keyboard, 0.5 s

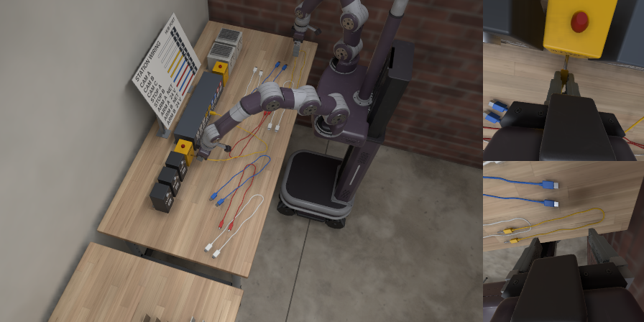R 290 1416 1560, 0 100 0, 29 0 96, 94. L -180 1492 946, -32 94 10, 29 -1 96, 13. Base. Camera 1551, 0 85 53, 100 0 0

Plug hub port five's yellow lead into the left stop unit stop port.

L> a12 w4 x13
